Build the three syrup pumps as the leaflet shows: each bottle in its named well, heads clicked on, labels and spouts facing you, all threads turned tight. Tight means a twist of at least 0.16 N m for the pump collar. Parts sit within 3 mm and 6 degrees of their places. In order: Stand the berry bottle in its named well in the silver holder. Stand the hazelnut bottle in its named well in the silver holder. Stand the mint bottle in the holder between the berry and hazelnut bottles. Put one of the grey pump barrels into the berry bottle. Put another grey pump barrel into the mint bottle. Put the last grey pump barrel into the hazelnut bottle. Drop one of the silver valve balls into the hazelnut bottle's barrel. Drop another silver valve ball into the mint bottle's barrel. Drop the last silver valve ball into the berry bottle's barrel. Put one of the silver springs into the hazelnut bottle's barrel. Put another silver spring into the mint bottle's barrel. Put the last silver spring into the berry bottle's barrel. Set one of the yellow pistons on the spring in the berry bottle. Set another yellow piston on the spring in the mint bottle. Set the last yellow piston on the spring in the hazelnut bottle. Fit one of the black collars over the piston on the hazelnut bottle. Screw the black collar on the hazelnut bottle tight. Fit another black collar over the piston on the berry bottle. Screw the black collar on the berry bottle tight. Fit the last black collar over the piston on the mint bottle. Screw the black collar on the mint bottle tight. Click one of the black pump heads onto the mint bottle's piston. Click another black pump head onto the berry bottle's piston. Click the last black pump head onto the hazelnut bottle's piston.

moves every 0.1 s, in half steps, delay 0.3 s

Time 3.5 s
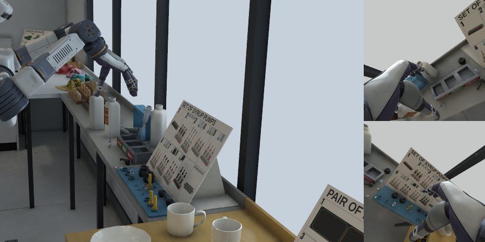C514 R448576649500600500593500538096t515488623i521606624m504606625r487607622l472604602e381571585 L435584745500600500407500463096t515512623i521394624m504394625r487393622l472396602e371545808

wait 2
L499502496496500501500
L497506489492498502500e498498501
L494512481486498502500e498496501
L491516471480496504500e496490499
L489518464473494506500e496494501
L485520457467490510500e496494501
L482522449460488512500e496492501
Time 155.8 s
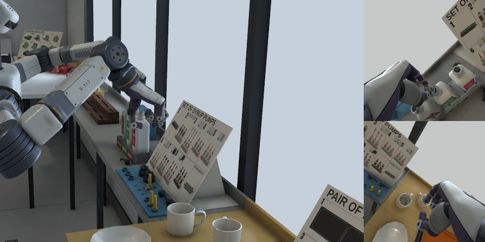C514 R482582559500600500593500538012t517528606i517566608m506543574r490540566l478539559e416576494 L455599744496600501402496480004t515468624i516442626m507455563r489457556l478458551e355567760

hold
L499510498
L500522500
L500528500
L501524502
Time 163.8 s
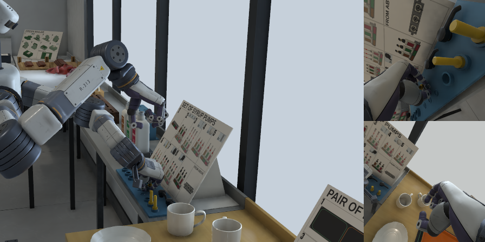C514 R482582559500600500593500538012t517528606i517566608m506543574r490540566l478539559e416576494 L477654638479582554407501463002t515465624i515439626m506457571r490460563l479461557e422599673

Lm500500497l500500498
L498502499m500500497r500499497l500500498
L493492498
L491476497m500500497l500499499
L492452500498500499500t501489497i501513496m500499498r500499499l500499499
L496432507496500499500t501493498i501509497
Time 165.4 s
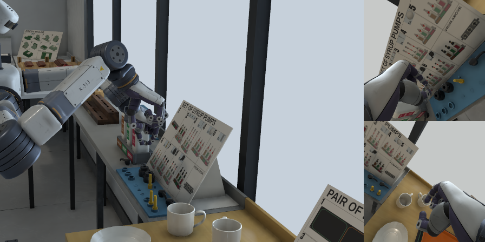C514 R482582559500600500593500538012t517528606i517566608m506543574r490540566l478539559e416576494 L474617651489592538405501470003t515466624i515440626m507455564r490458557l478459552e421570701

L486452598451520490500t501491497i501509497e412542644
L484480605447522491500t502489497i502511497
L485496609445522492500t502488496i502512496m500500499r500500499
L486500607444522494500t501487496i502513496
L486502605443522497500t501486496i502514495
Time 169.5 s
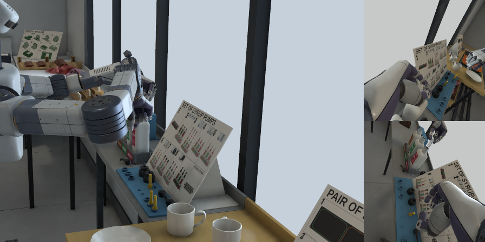C514 R465605640500600499524501597012t517528606i517566608m506543574r490540566l478539559e458569535 L463597724484557420403504523003t515466624i515440626m507456565r490458558l478459553e371595754

R495506526500490500500
hold
hold
R499500498
hold
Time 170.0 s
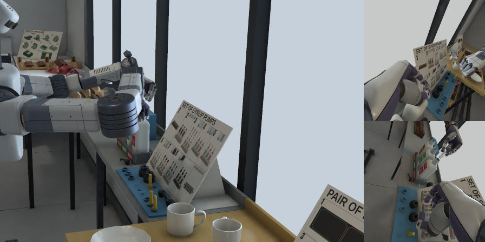C514 R462609656500600499505501600012t517528606i517566608m506543574r490540566l478539559e464570551 L463597724484557420403504523003t515466624i515440626m507456565r490458558l478459553e371595754

hold
L502506499501500502500
L502512501501500504500
L502516499501500504500
L502516499
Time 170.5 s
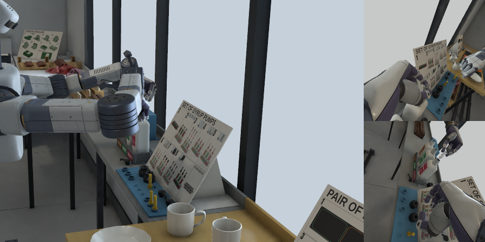C514 R462609656500600500505500600012t517528606i517566608m506543574r490540566l478539559e464571551 L463597724484557420403504523003t515466624i515440626m507456565r490458558l478459553e371595754

L500514500
L500512500
hold
L500504500
hold
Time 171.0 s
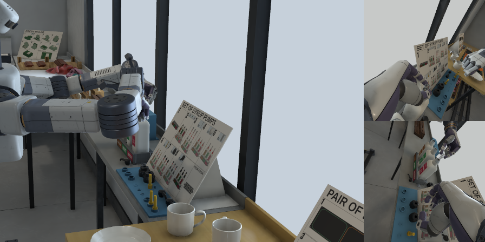C514 R462609656500600500505500600012t517528606i517566608m506543574r490540566l478539559e464571551 L464600724483558420403502523003t515466624i515440626m507456565r490458558l478459553e372595753

hold
hold
L500510500
L500520500
L500528500
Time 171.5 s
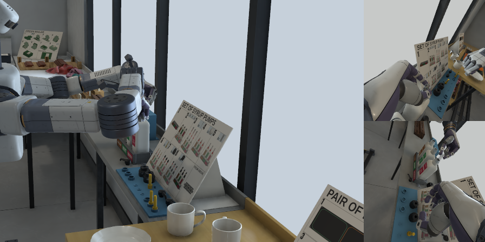C514 R462609656500600500505500600012t517528606i517566608m506543574r490540566l478539559e464571551 L464601724483558420403502523003t515466624i515440626m507456565r490458558l478459553e371596753

L500524500
L500516500
hold
hold
hold
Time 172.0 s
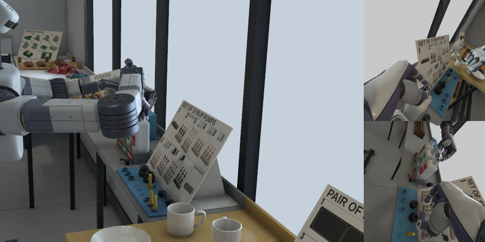C514 R462609656500600500505500600012t517528606i517566608m506543574r490540566l478539559e464571551 L464606724483557420403502523003t515466624i515440626m507456565r490458558l478459553e371598753

Lt500496499i500504499
Lt499500500i500501500
Lt500502500i500498500
Lt500504500i499496500
Lt501508500i500492499m500500502r500500502l500500502
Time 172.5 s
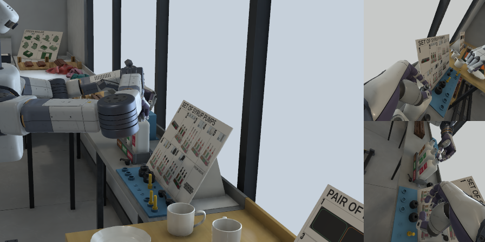C514 R462609656500600500505500600012t517528606i517566608m506543574r490540566l478539559e464571551 L464606724483558420403502523004t515467625i515439626m507456565r490458558l478459553e371598753

Lt500506500r500502503
Lt500503500i500497500m500502504r500503504
Lm500502505r500502503l501502503
Li500501500m499500506r500500502l501501504
Lr500500502l501501504
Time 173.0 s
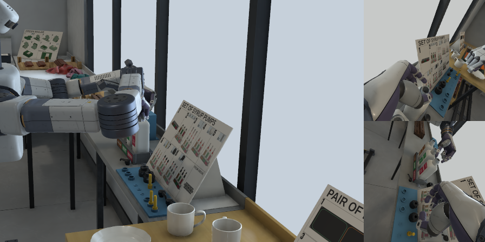C514 R462609656500600500505500600012t517528606i517566608m506543574r490540566l478539559e464571551 L464606724483558420403502523015t515474625i515432625m507456567r490460561l478459554e371598753

Lm500500502r500500502l500500502
Lm500500502l500500501
Li500501500r500499501l500500501
Lr500499501
Rt501498504i499504506
Rt501487514i498516515
Rt500473517i497530516
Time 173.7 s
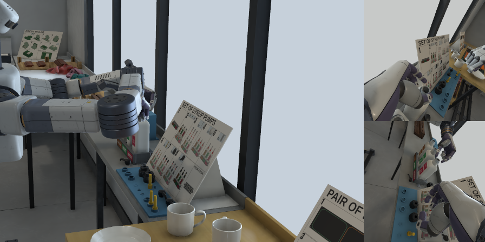C514 R462609656500600500505500600012t517528606i517566608m506543574r490540566l478539559e464571551 L464606724483558420403502523014t515474625i515432626m506457574r490460565l478461559e371598753

Rt499468512i499532508
Rt499474502
Rt498486498i501508498
hold
hold
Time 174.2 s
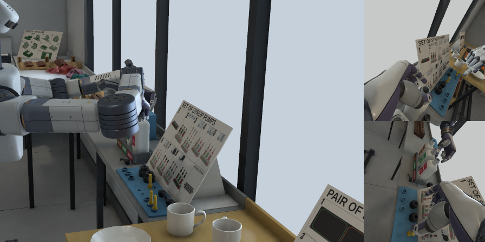C514 R462609656500600500505500600060t517497625i514602625m506543574r490540566l478539559e464571551 L464606724483558420403502523014t515474625i515433626m506457574r490460566l479461560e371598753

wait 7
R505504490500502500500t500508502i500496501 L498484501
R509508481500506500500t500518502i500488501 L493470504504498501500
R512512471500508500500i500490500 L469460514515492500500
R511514467502506499500t500511500i500494499 L443464526525484499500
R513514467500506500500t500510500i500493499 L417464538533478498500
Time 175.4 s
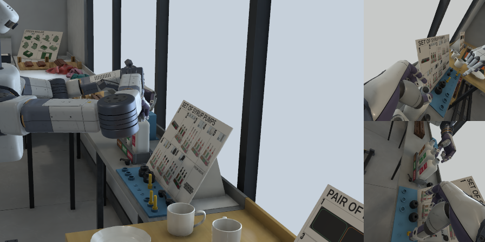C514 R462609656500600500505500600067t515490623i515600625m506543574r490540566l478539559e464571550 L463606724483557420403502523014t515474625i515433626m506457574r490460566l479461560e371598753

R513512469500508500500t500511500i500490500 L406464543539474497500
R513512469500508500500t500511500i500489500 L403466544541474498500
R513514467500508500500t500509500i500489500 L403466544542474500500
R515514466500506500500t500508500i500488500 L403466544542474502500
R513514469500506500500t500509500i500489500 L404466542541474504500
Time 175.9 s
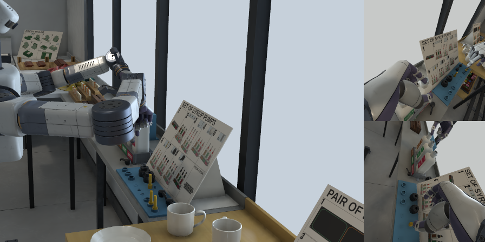C514 R465612648500600500511500599037t515512625i515584626m506543574r490540566l478539559e462573543 L450597731494574433400500509014t515474625i515433626m506457574r490460566l479461560e352591760

R513512469500508500500t500503500i500494500 L406466543542474506500
R513512469500508500500t500504500i500497500 L406468543542474508500
R515514468500508500500t500503499i500495499m500500499l501500499 L406468543541474511500
R515514468498506501500i500499500m501500500l501500500 L410470540539474511500
R515514468498506501500e486500473 L419472537535476510500
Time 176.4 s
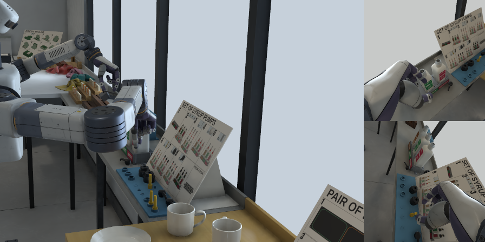C514 R468616641500600501517499598016t515525625i516568626m506543574r490540566l478539559e458575535 L426590743505593463401499486014t515474625i515433626m506457574r490460566l479461560e325580760

R515512468500508500500m500500501e483498472 L434478530530480508500e458490486
R513512469500508500500 L454484522521488506500
R513514469500508500500 L471492513512492505500
R515514468500506500500 L488494508
R515514468500506500500 L495500504502498501500
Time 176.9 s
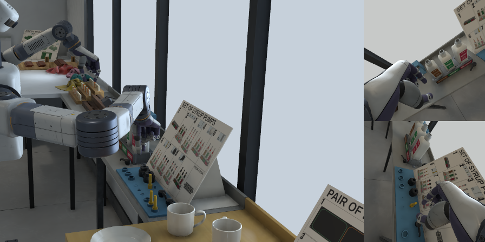C514 R472619633500600500524500597012t516528624i516566626m507543574r490540566l479539559e455576528 L405583754502600494406500465014t515474625i515433626m506457574r490460566l479461560e309574756

R513512467500508500500
R513512469500508500500
R513514469500508500500
R513514469500506500500
R513514469500506500500
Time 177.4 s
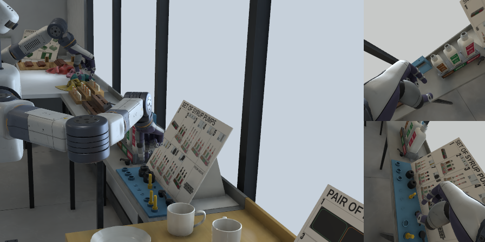C514 R476622625500600500529500596012t516528624i516566626m506543575r490540566l479539559e450578521 L401582756500600500408500461014t515474625i515433626m506457574r490460566l479461560e307575755

R515514466500508500500
R515514468500508500500
R513514469500508500500
R513512469500506500500
R513512467498506501500
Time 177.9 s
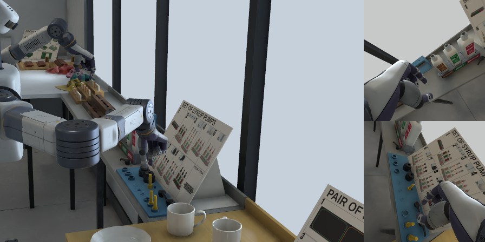C514 R479626617500600501535499594012t516528624i516566626m506543575r490540566l479539559e446579516 L401582756500600500408500461014t515474625i515433626m506457574r490460566l479461560e307575755

R515512468498508501500
R515514468500508500500
R513514469500508500500
R513514469500506500500
R512512471500506500500
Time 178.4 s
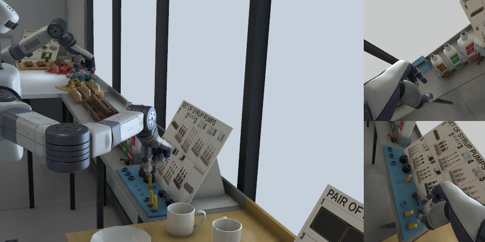C514 R482628610500600500540500592012t516528624i516566626m506543575r490540566l479539559e441580511 L401582756500600500408500461014t515474625i515433626m506457574r490460566l479461560e307575755

R511510476500506500500
R506506486
R503502495
hold
hold
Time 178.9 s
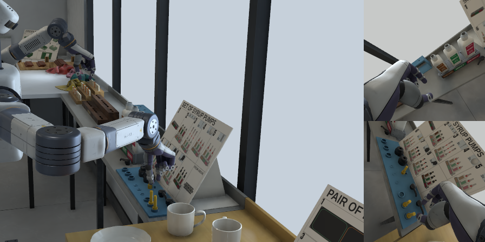C514 R486632602499600500546500589012t516528624i516566626m506543575r490540566l479539559e437581507 L401582756500600500408500461014t515474625i515433626m506457574r490460566l479461560e307575755

R500512500
R500524500499500498500
R500538500
R500544500e502502501
R500548500
R501540502
